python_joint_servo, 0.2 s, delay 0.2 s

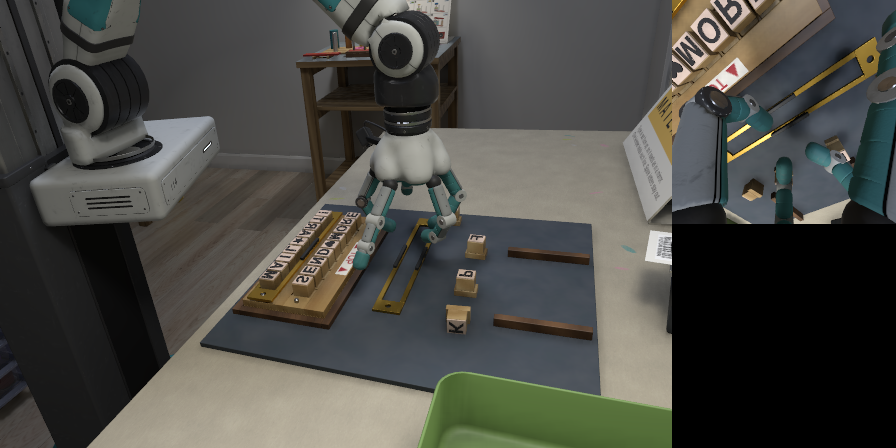R joints 18 25 108 0 47 -2, 541 -158 54, 0 0 -100, 96 -29 0, 46, tips 0 -31 132, 113 -37 129, 18 25 133, -18 25 133, -113 -37 129. Torso joints 534. Base. Camera 523 -822 408, -12 89 -45, 99 8 -10
arm.servo_j([0.320, 0.435, 1.892, 0.003, 0.813, -0.031])
arm.gripper.move(0.046)
arm.move_thumb(0.000, -0.031, 0.132)
arm.move_index(0.113, -0.037, 0.129)
arm.move_middle(0.018, 0.025, 0.133)
arm.move_ring(-0.018, 0.025, 0.133)
arm.move_little(-0.113, -0.037, 0.129)
torso.move(0.534)
base.move(0.000, 0.000, 0.000)

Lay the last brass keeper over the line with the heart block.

arm.servo_j([0.321, 0.454, 1.899, 0.004, 0.785, -0.033])
arm.move_thumb(0.000, -0.030, 0.132)
arm.move_middle(0.018, 0.026, 0.133)
arm.move_little(-0.112, -0.036, 0.129)
